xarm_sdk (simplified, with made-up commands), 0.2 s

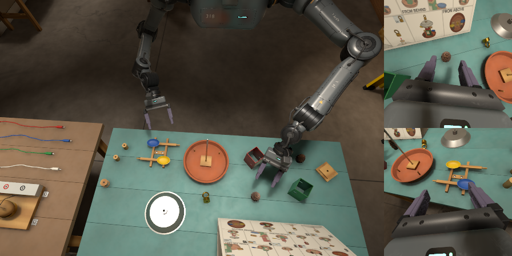R 454 -273 89, 77 28 -57, 34 -94 0, 94. L 688 186 113, 64 -31 -70, -44 -90 0, 55. Base. Camera 953 -59 995, -47 -7 -88, -9 100 -3
right.set_servo_cartesian([454.0, -273.3, 89.3, 180.0, -55.1, 19.9])
right.set_gripper_position(850)
left.set_servo_cartesian([687.9, 186.4, 112.7, -179.9, -45.4, -26.2])
left.set_gripper_position(494)
base.move(0.0, 0.0, 0.0)

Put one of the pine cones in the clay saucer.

right.set_servo_cartesian([453.8, -273.4, 89.1, 180.1, -55.0, 19.8])
left.set_servo_cartesian([711.4, 177.8, 93.2, -179.9, -44.6, -27.0])
